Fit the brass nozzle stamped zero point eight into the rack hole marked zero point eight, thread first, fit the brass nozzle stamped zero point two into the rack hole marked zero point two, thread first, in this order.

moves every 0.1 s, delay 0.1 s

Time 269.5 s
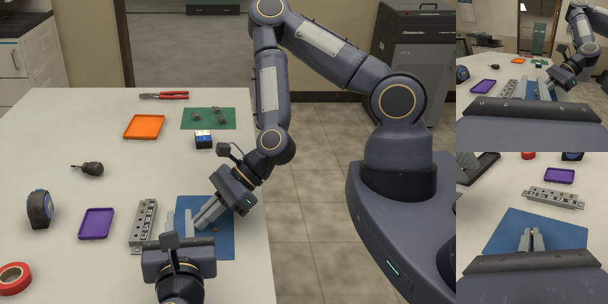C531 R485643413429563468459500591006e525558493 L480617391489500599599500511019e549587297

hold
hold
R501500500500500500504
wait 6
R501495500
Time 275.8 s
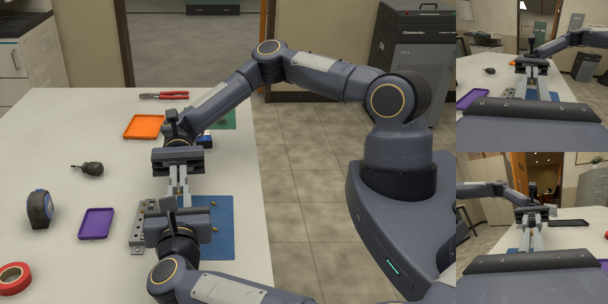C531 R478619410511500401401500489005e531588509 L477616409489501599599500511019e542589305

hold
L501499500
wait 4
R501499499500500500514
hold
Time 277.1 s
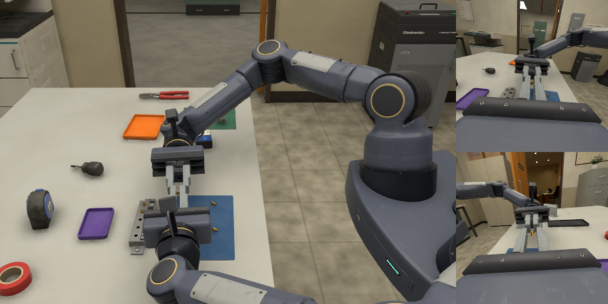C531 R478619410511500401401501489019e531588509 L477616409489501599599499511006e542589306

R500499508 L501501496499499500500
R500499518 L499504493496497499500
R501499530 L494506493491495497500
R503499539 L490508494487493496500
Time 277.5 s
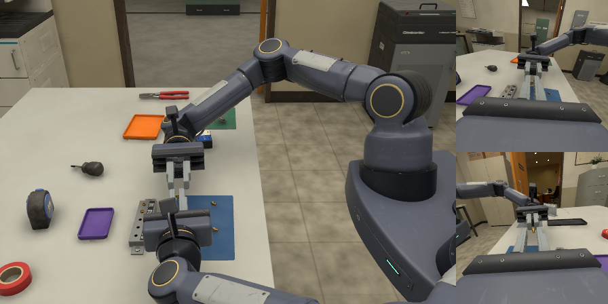C531 R477618415511500401401501489019e532588511 L476618407486505599599499514006e543588304

R506499544 L487509495485492495500
R507499539 L485511495484491495500
R505499523 L484511495483491495500
R503500510 L484511495483490494500
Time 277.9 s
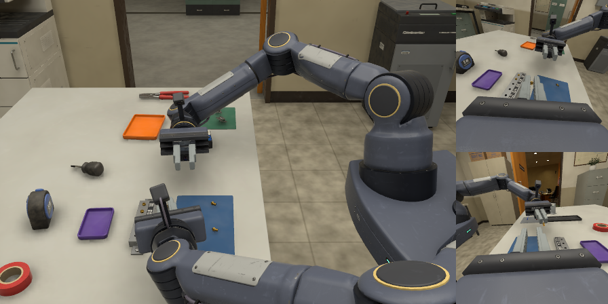C531 R479618432510500401401500490019e539585517 L469623405475531592596496527006e542572309

Re500503500 L484510495483490494500
L485511495483491495500
L485511494483491495500
L484510494483490495500
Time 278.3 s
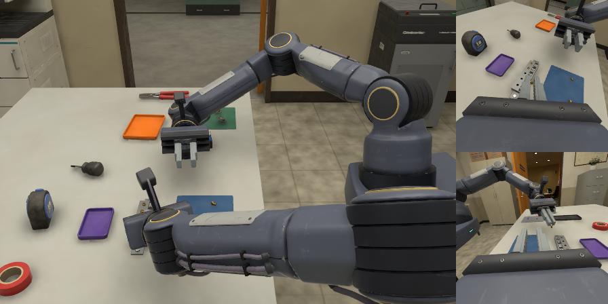C531 R479618433511500401401500489019e540585517 L463628403467553578591496541006e540559321

L485511495483490495500
L486511496486492496500
L490513498490494497500
L494514500494497498500
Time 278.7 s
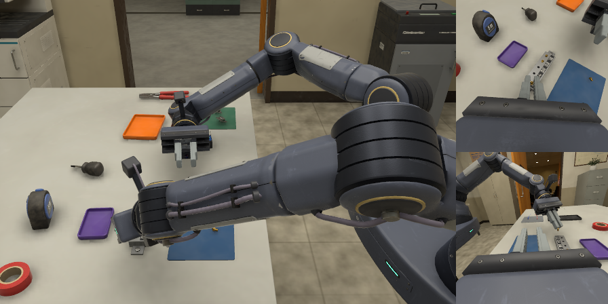C531 R479619433511499401401501489019e540585517 L457632401463568563586499551006e539552333

L497511501
L500507501
hold
hold
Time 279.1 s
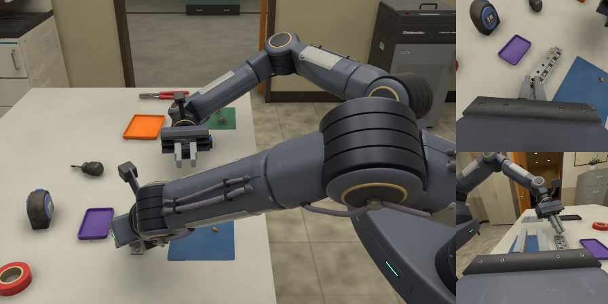C531 R479619433511500401401501489019e540585517 L455637402463571560585500553006e537553338

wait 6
L500499501
L499499503499499500500
L499499505
L499499506499500499500
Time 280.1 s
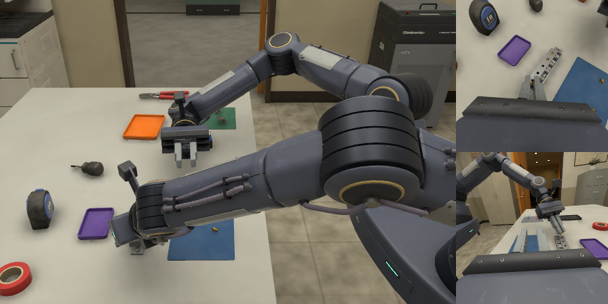C531 R479619433511500401401501489019e540585517 L455637403463572559585500553006e537553339

L499500504
L499501503
L500502501
L501502500
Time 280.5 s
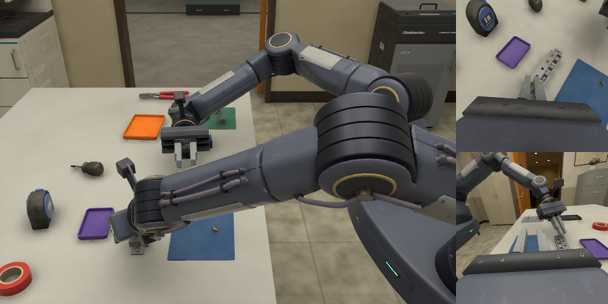C531 R479619433511500401401501489019e540585517 L454637405464572559585499553006e536553342

L501502499
L502502499
L501502499
L501502499
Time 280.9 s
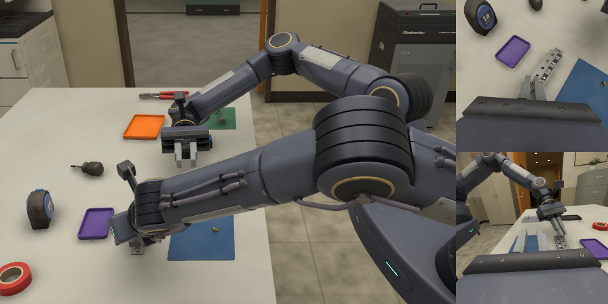C531 R479619433511500401401501489019e540585517 L454638405464572559585500553006e536554342

hold
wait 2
L501500500
L501501500500500500510
L501501499500500500507
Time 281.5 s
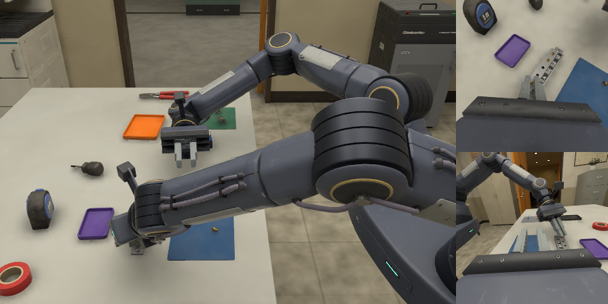C531 R479619433511500401401501489019e540585517 L454639405464572559585500553006e536555342

L501500499
hold
hold
L502496499
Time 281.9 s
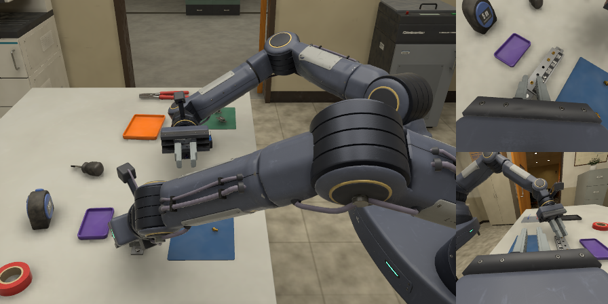C531 R479619433511500401401501489019e540586517 L454640405464572559585499553014e536555342

L502492498
L503486496
L505481493
L509474487
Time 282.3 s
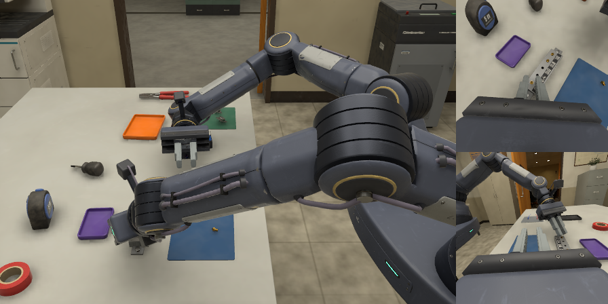C531 R479619433511499401401501489019e540585517 L455637404464572559585499553013e537553342

L512469481
L514466477
L515467476
L512475481
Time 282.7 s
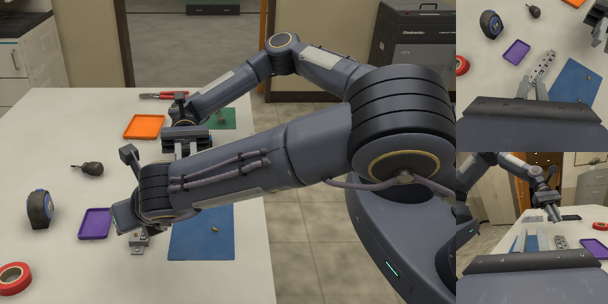C531 R479619433511499401401501489019e540586517 L460623396463572559585500553013e545541335

L509482487
R501499499 L505492494
hold
L501499499
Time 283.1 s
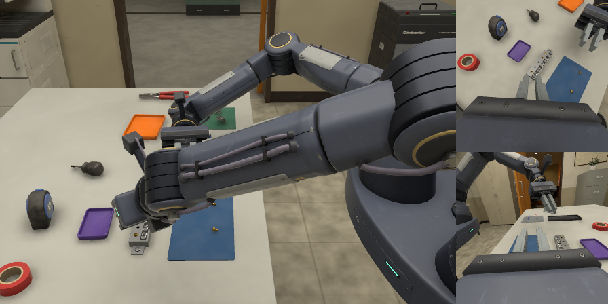C531 R479619433511499401401501489019e540586517 L462617392464572559585500553013e548537333

hold
hold
hold
hold
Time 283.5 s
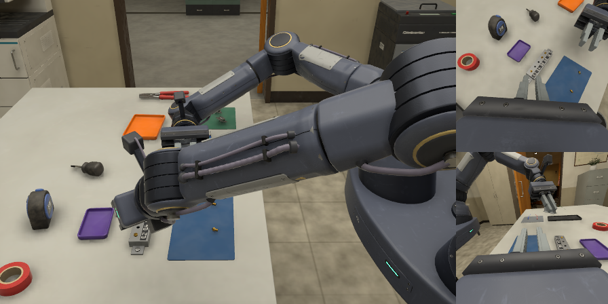C531 R479618433511499401401501489019e540585517 L462617392464572559585500553013e548537333

hold
hold
hold
hold
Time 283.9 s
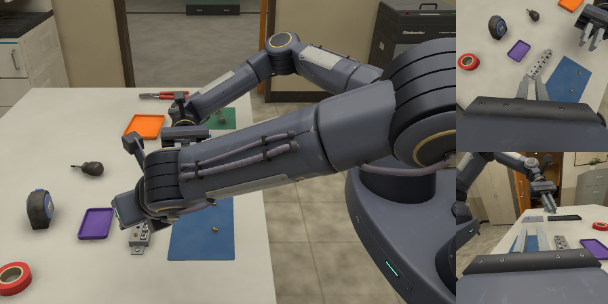C531 R479618433511500401401501489019e540585517 L462617392464572559585500553013e548537333

done
